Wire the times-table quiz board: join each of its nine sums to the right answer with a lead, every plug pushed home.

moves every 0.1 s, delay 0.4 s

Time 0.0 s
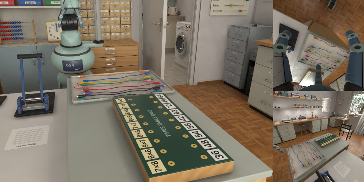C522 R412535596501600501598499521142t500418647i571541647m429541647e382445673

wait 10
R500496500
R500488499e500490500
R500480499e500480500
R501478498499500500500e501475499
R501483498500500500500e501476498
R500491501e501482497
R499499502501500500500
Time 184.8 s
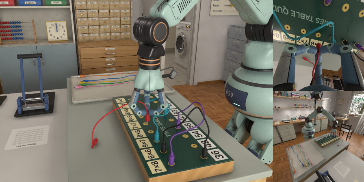C522 R512585403499600500500500400008t500488632i510505632m489506632e572476449

hold
hold
R504503503
R508507506
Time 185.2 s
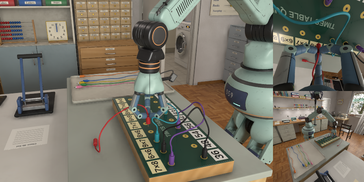C522 R513586404500600500500500400008t500488632i510505632m489506632e571477449

R507508505500500501500
R503508503
R501506501
hold
hold
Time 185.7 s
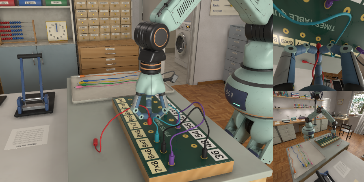C522 R514587405500600500500500400008t500488632i510505632m489506632e572476449

hold
R500501499
R499503499
R499504500
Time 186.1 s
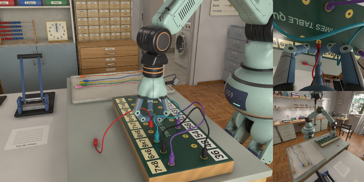C522 R515590406499600500500500400008t500488632i510505632m489506632e572476449

R499504500
R500504500
R500504500
R502503500
R503502500
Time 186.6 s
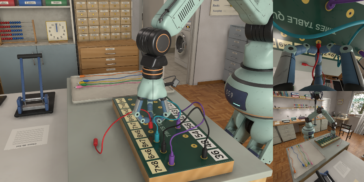C522 R515591406500600500500500400008t500488632i510505632m489506632e571477449

hold
hold
R500500500
hold
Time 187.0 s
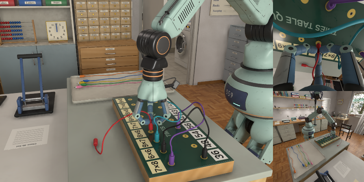C522 R515592406499600500500500400008t500488632i510506632m489506632e571478449

hold
hold
hold
hold
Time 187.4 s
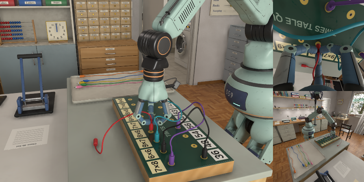C522 R516593406499600500500500400008t500488632i510506632m489506632e571477449

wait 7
R500503500t500511493i485491488m515491488
R500506500t500517487i478487479m522487479
R500507500t500518486i477486477m524487477
R500507500m524486476
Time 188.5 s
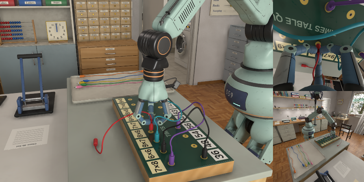C522 R516593406499600500500500400008t500488632i510506632m489506632e571477449

R500508500
R500510500m524486477
R500510500
R500511500
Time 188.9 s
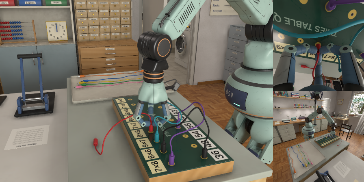C522 R515594406499600500500500400008t500488632i510506632m489507632e571478448

R500512500
R500511499
R500507499
R500503499
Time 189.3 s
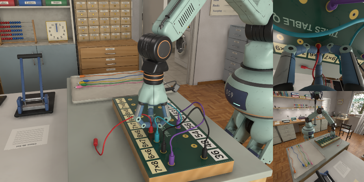C522 R515595406499600500500500400008t500488632i510506632m489507632e570479448

R500501500
R500499500
R500498499
hold
Rt500517487i478488479m522487479
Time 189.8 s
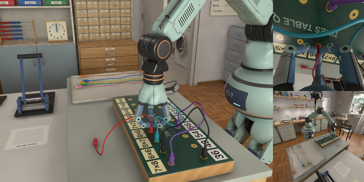C522 R515595406499600500500500400008t500488632i510506632m489507632e571479448

Rt500516488i479488481m521487481
Ri480489482m520488482
Rt500510491i486493487m514491487
Rt500500497i499500495m502499495
Rt500492500i508505499m493504499
Rt500490501i510506500m491505500
Rt500491501
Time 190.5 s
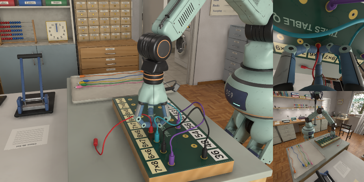C522 R515595406499600500500500400008t500488633i510505633m490506633e571479448

Rt500496500i505503501
Rt500500499i501501500m498501500
hold
hold
